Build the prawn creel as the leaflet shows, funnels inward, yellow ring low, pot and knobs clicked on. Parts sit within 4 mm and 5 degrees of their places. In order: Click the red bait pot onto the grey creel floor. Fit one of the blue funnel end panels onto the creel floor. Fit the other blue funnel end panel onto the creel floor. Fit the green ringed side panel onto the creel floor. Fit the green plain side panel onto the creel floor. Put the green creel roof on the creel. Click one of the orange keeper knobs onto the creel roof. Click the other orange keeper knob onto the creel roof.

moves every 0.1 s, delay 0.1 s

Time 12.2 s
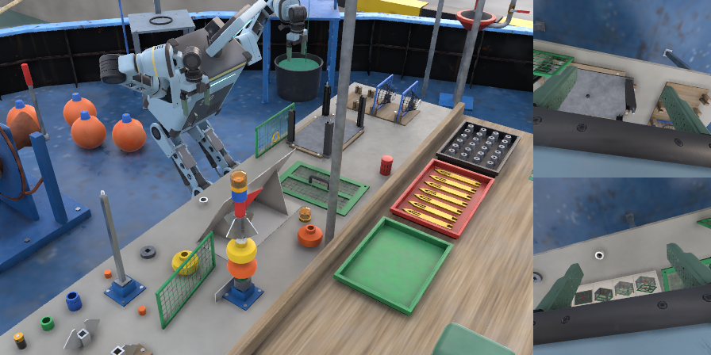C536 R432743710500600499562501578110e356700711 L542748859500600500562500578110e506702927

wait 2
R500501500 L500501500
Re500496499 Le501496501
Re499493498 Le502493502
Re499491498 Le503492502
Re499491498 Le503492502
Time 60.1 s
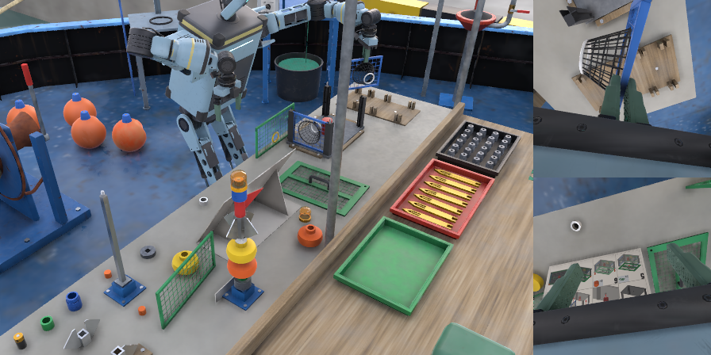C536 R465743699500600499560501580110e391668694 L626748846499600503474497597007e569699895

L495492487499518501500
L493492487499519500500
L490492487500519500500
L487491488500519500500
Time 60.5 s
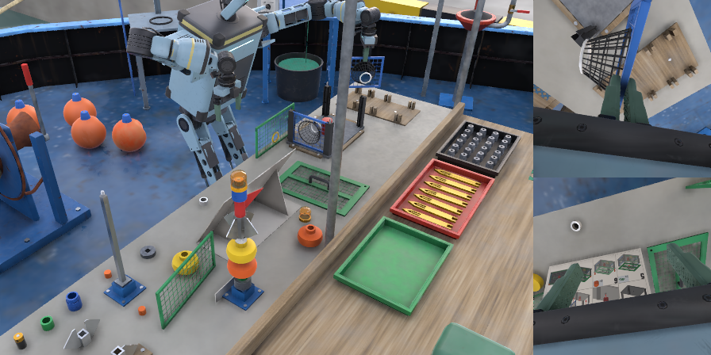C536 R465743699500600499560501580110e391668694 L624745840500600502502498600007e570698893

L484491489499519500500
L481492491499519500500
L478492492499519501500
L476492493499519501500
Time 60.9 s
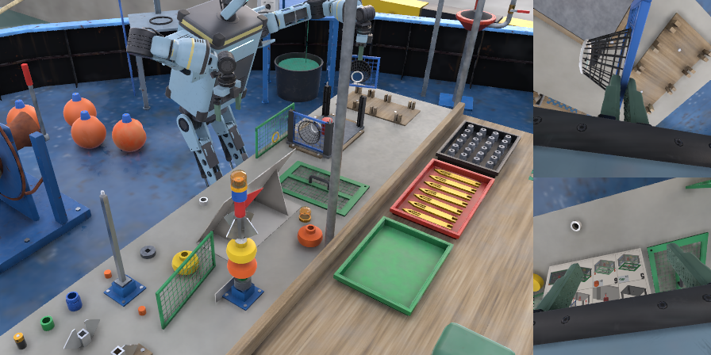C536 R464743699500600499560501580110e391668694 L616741835500600501531499595007e569697894

L473492494500518501500e495496509
L472493495500517500500
L477494496500514500500
L483496497500509501500
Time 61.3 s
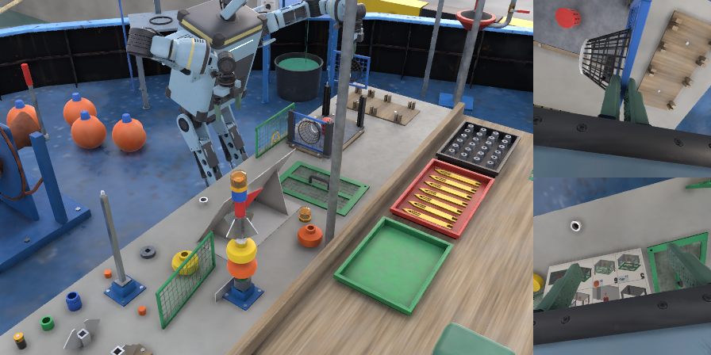C536 R464743699500600499560501580110e391668694 L605738833500600500555499584007e567696898

L491498499500504501500
hold
hold
hold
hold
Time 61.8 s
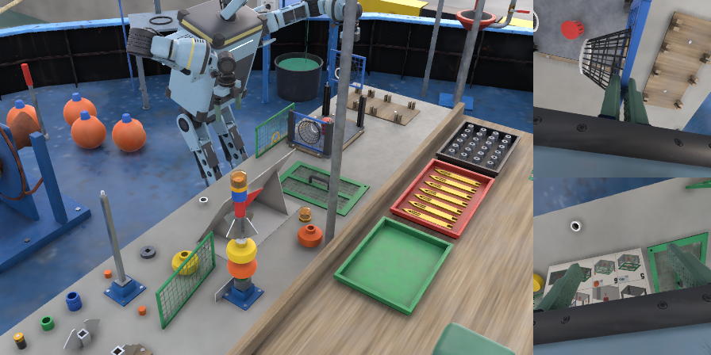C536 R464743699500600499560501580110e391668694 L602737833500600500559500580007e566697899

L501506501499501499500
L501513502498501499500
L501517502497501499500
L501515502498500498500
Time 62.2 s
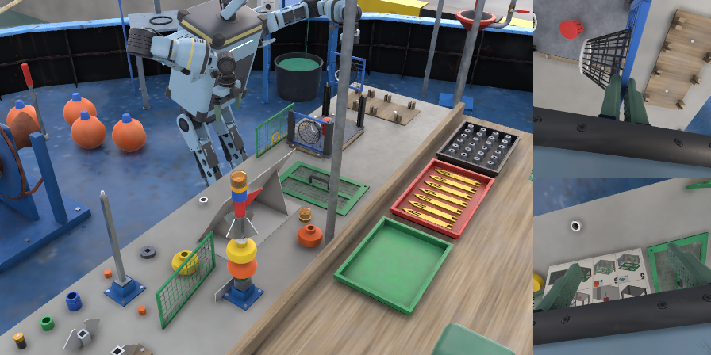C536 R464743699500600499560501580110e391668694 L602741833501600499560501580007e566698900

L501512502499500499500
L500509501
L499506501
L499503501
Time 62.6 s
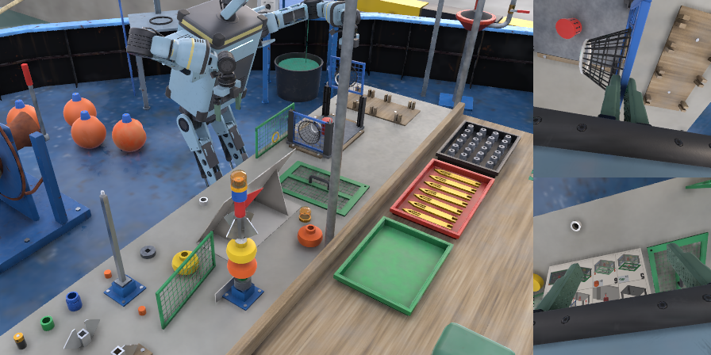C536 R464743699500600499560501580110e391668694 L602746834502600497560501580007e565700903

L501503499501500502500
L503503497502500503500
L503502497
hold
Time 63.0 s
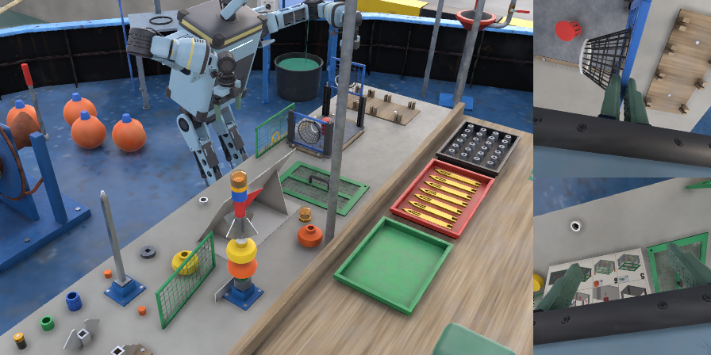C536 R464743699500600499560501580110e391668694 L603748833499600499560501580007e566700901

hold
hold
hold
hold
L501499500
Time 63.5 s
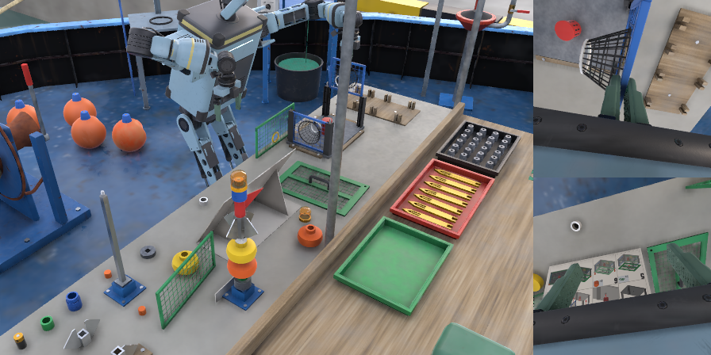C536 R464743699500600499560501580110e391668694 L603748833499600499560501580007e566700901

hold
hold
hold
L500512500
L500524500
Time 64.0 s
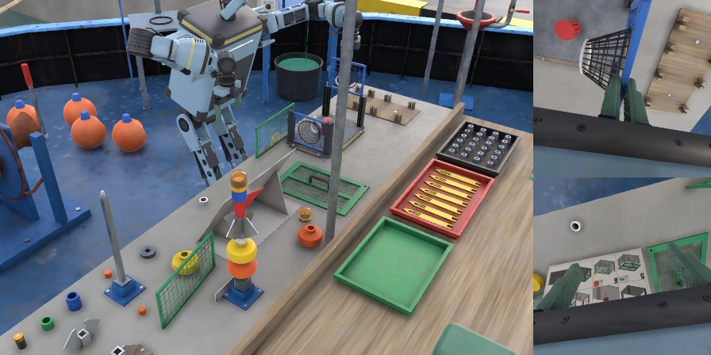C536 R464743699500600499560501580110e391668694 L603747833499600499560501580007e566700900

L500536500500500501500
L500542500e501507500
L499546500
L499545499
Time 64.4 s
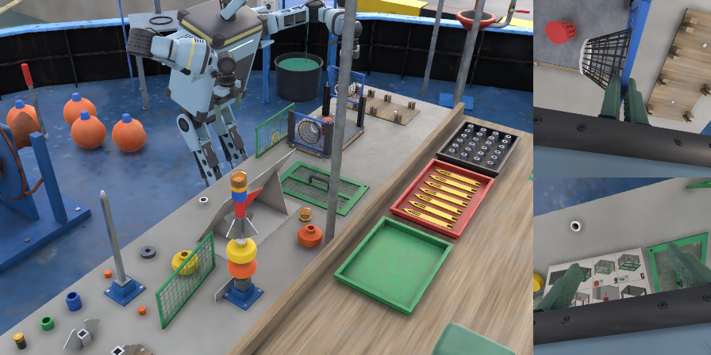C536 R465743699500600499560501580110e391668694 L604762833498600499560501580007e567704901

L499545500
L500543500
L500535500
L500525500
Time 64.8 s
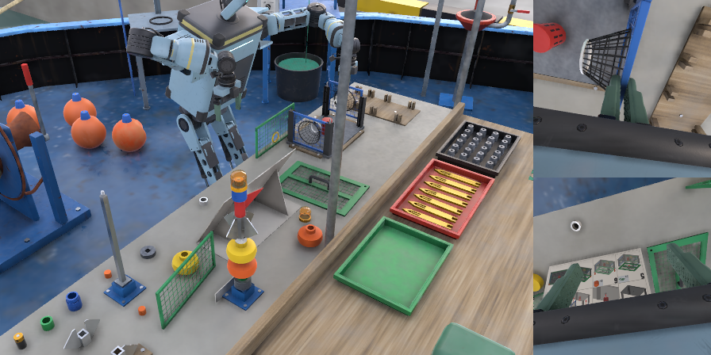C536 R464743699500600499560501580110e391668694 L603781833499600500560501580007e568709899

L500513500
hold
hold
hold
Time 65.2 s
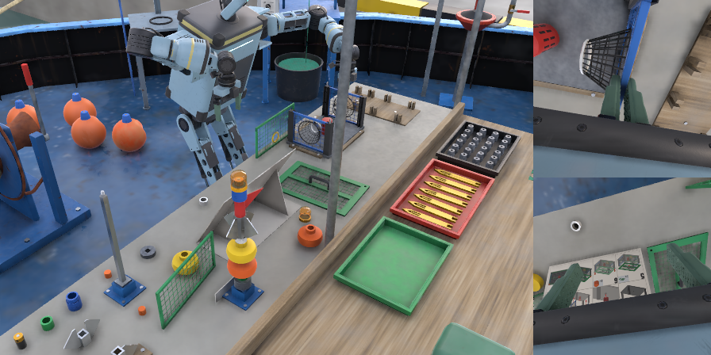C536 R464743699500600499560501580110e391668694 L603788833499600500560501580007e569711898

L500500500500500500517
hold
hold
hold
hold
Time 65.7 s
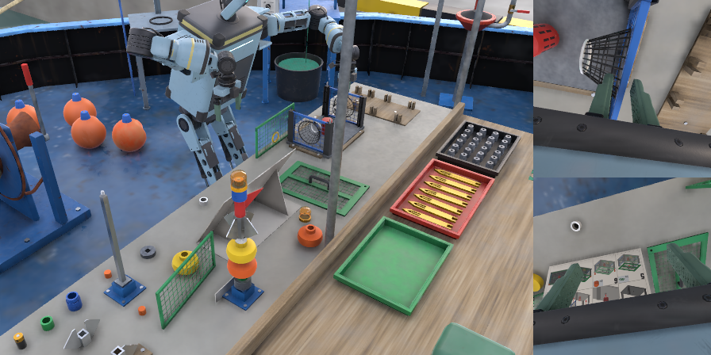C536 R464743699500600499560501580110e391668694 L603788833499600500560501580024e569711898

hold
L500489500
L500478499
L497472496500503500500e498489503
L492473491500506500500e500489499
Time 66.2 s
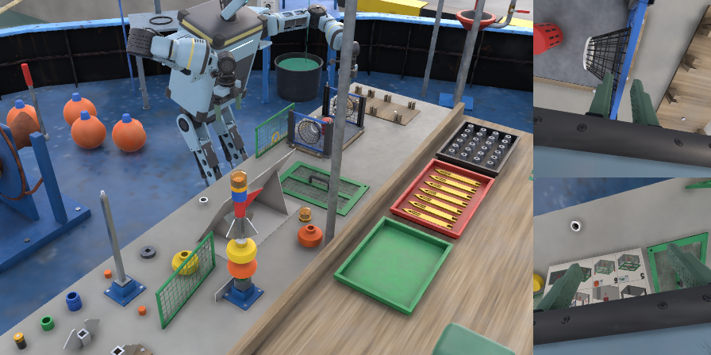C536 R464743699500600499560501580110e391668694 L603782833499600499561501580024e568710899

L486481484500510500500e502491495
L480491478500514500503
L477496473500516500500
L475496471500517500500
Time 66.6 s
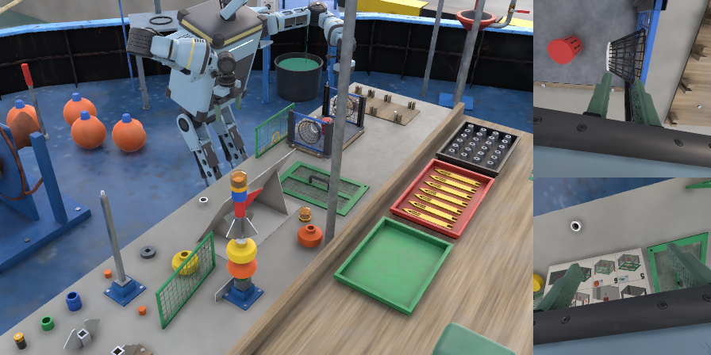C536 R464743699500600499560501580110e391668694 L596775825499600499573501568027e569706897

L474495471500518500500
L473495471500518500500
L473495470500518500500e508493477
L474496470500518500500
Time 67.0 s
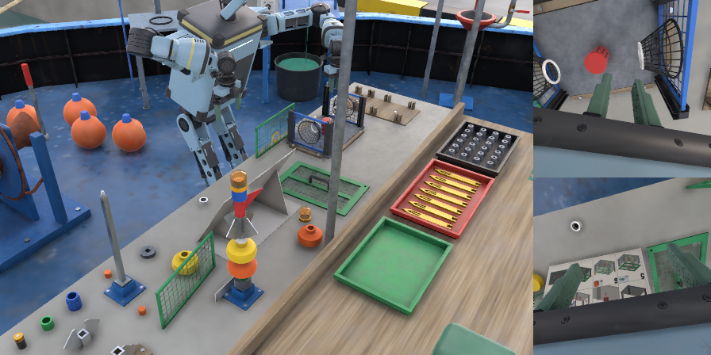C536 R464743699500600499560501580110e391668694 L585773813499600500589501546027e572705889

L475495470500518500500
L474495471500518500503
L474496471500518500500
L474496471500518501500e505495470
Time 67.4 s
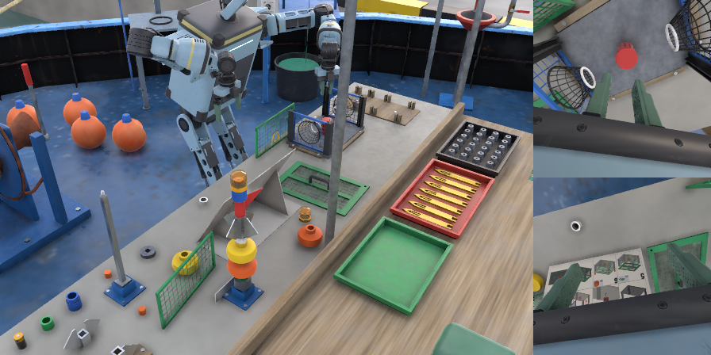C536 R464743699500600499560501580110e391668694 L573771800500600500598500521030e575703877

L474495470500518501500e503492467
L474495470500518500500
L475494470499518500500
L474497471500518500500
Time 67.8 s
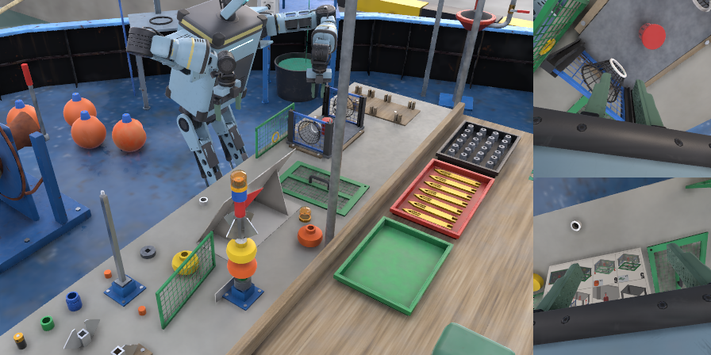C536 R464743699500600499560501580110e391668695 L562769787500600501600500494030e576700863

L474495470500518500500
L474495471500518500503
L474495471499518500500e495495467
L475496471499518500500e493494466
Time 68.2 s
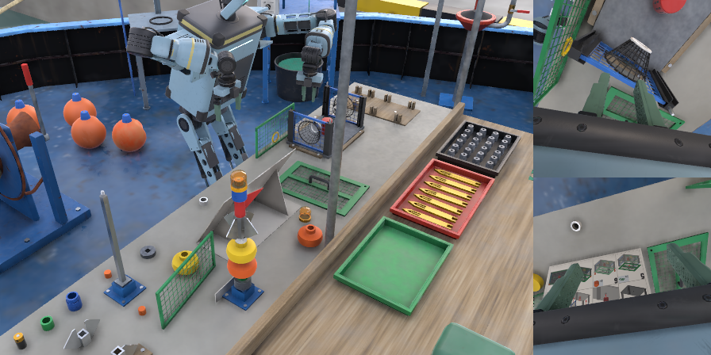C536 R464743698500600499560501580110e391668694 L550767775500600501594501467033e575700848

L476496471500517500500
L477495473500516500500
L481497479500513500500
L487498486499509500500
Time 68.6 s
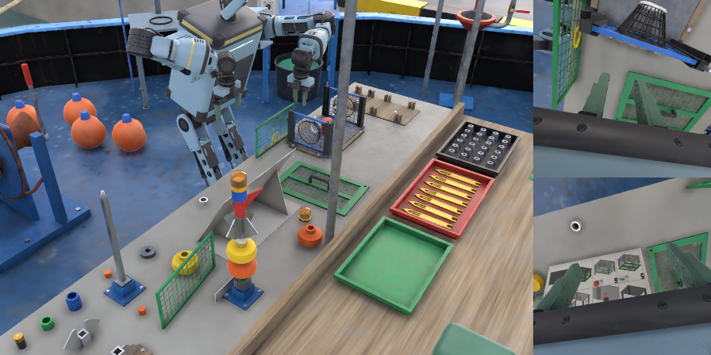C536 R464743698500600499560501580110e391668695 L540765763500600500583500444033e571699833

L494499493
L498499498500501500500
hold
L500500500
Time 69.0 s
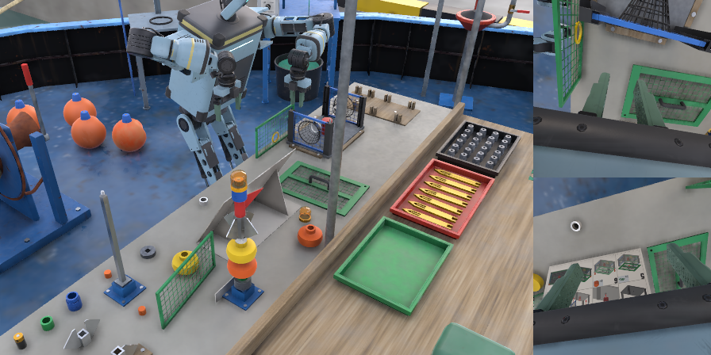C536 R464743699500600499560501580110e391668694 L537764760500600500580500440033e570699829

L499501501
L492506507
L483513514
L474520521e502505503
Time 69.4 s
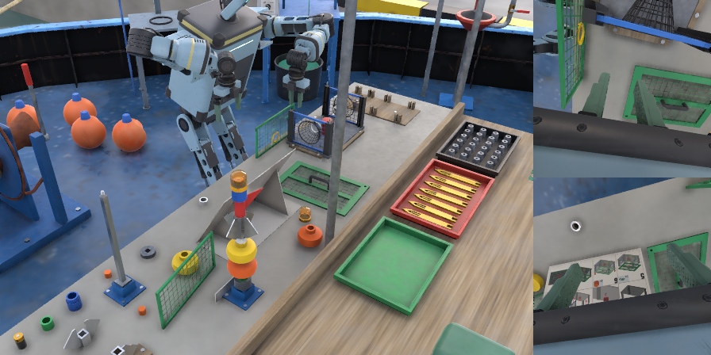C536 R464743699500600499560501580110e391668694 L535766762500600500580500440033e570699829

L468524527e502507503
L465526529500500501500e502510501
L466525528
L473520523
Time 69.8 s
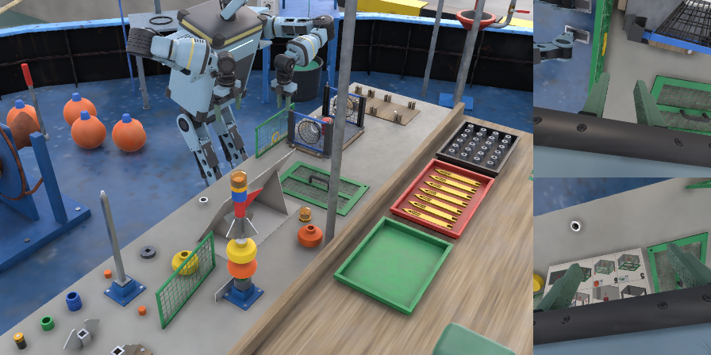C536 R464744699500600499560501580110e391668694 L521777774500600500580500440033e571702830

L481513516
L490507508
hold
hold
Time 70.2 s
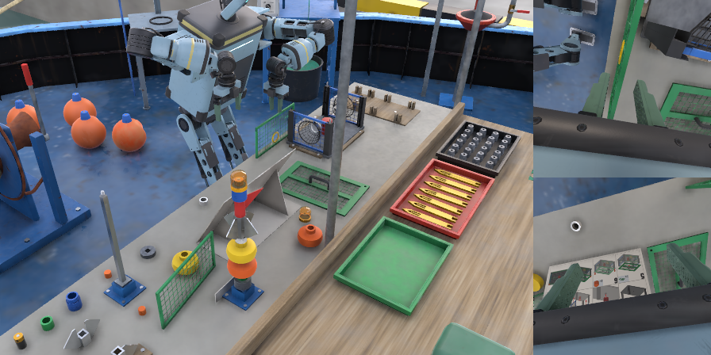C536 R464743699500600499560501580110e391668694 L515782779500600500580500440033e570706829

L500500500
L500501500
L500504500
L500507500499500500500
L500514500
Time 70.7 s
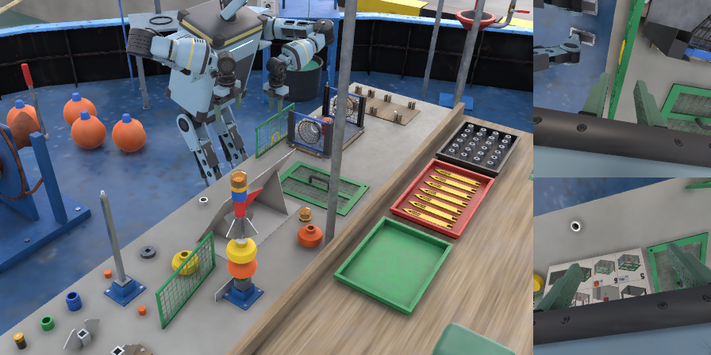C536 R464743699500600499560501580110e391668694 L515783779499600500580501440033e570707828

L500519500
L500520500
L500516500
L500509500
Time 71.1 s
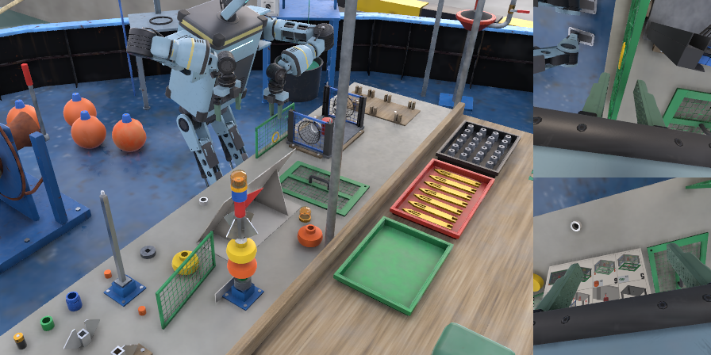C536 R464743699500600499560501580110e391668694 L515790779499600499580500440033e570712828

hold
hold
L500500500500500500467
hold
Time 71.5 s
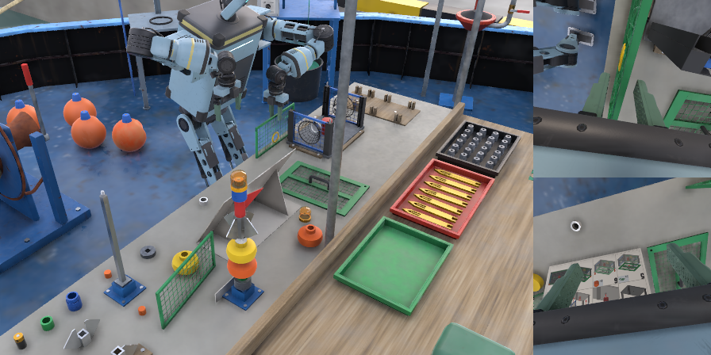C536 R464743699500600499560501580110e391668694 L515792780499600500580500440032e570713828

hold
hold
hold
hold
L500488500e500489500
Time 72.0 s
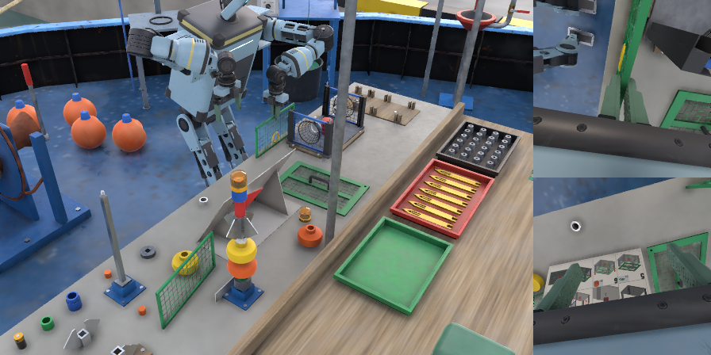C536 R464743699500600499560501580110e391668694 L515792780499600500580500440007e570713828

L500474500
L501460500
L502452502
L506448505
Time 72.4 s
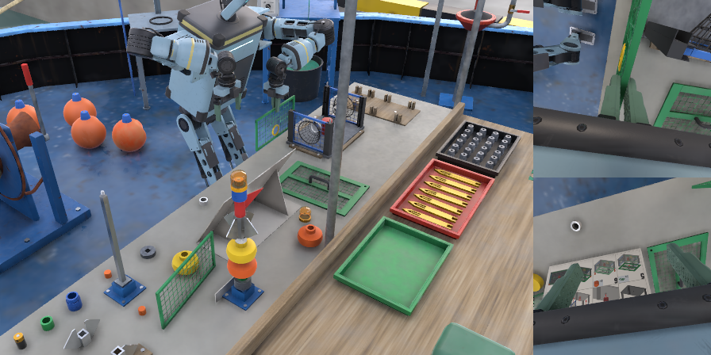C536 R464743699500600499560501580110e391668694 L515779780499600499580500440007e571706829

L511449509e502468522
L517451515e503471531
L522454519e504476539
L526458522e503480544
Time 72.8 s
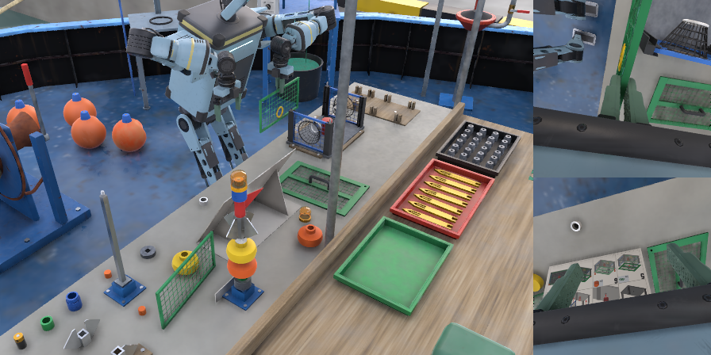C536 R464743698500600499560501580110e391668694 L520757784499600499580500440007e572693839

L528461524e501486544
L531465526e500491547
L534470529
L537479532
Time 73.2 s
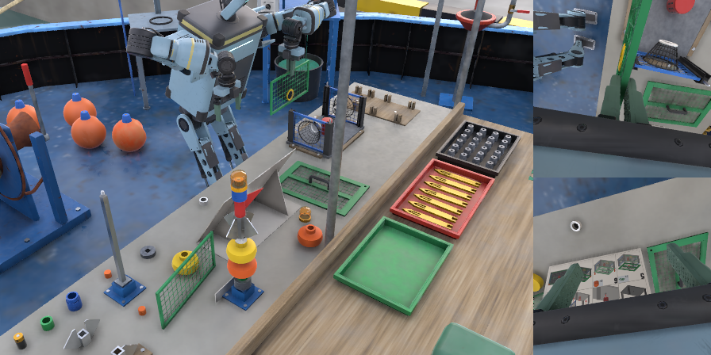C536 R464743699500600499560501580110e391668694 L531743794499600499580500440007e573687859

L539488534501500499500
L540497534
L537503532
L529506526e492512534
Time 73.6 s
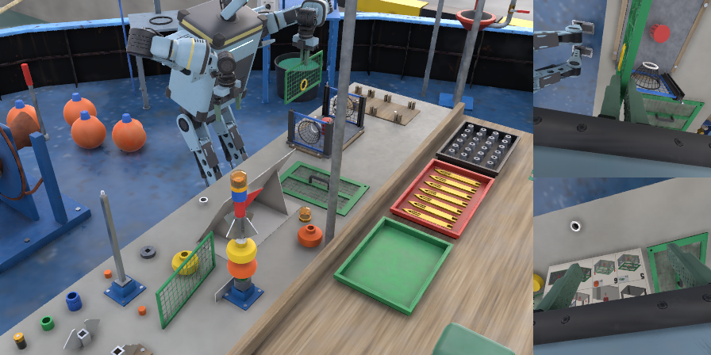C536 R464743699500600499560501580110e391668694 L550737810499600500580500440007e572691881

L521506518e493506523
L511503508e497504511
L503501502e499501503
hold
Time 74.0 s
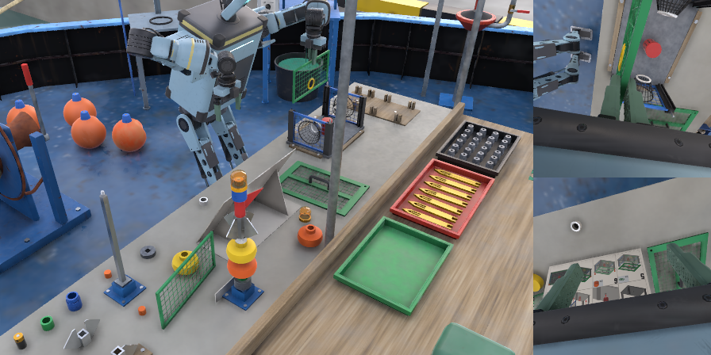C536 R464744699500600499560501580110e390669694 L558739816500600500580500440007e570695891

hold
hold
hold
L500506500499500501500
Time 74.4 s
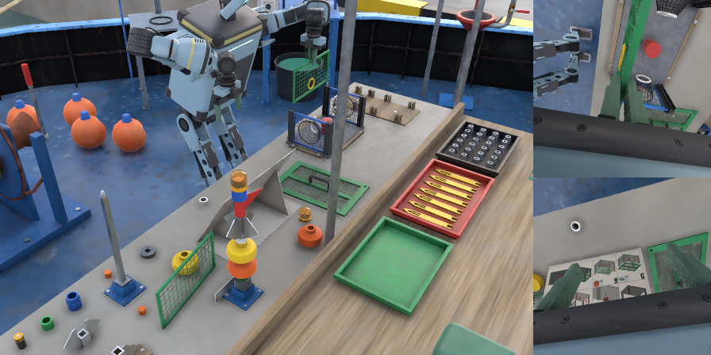C536 R464743699500600499560501580110e391668694 L558739816500600500580500440007e570695891

L500512500498499502500
L500515500498499502500
L499514500498500502500
L499512500
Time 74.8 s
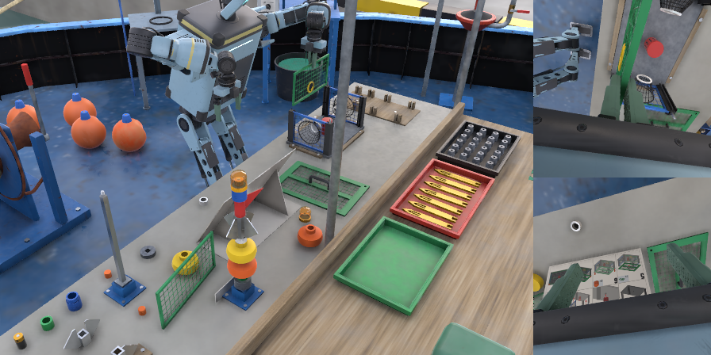C536 R464743699500600499560501580110e391668694 L558744816497600498580501440007e570697893

L500509501
L501505502
L502503502
L500503500502500499500
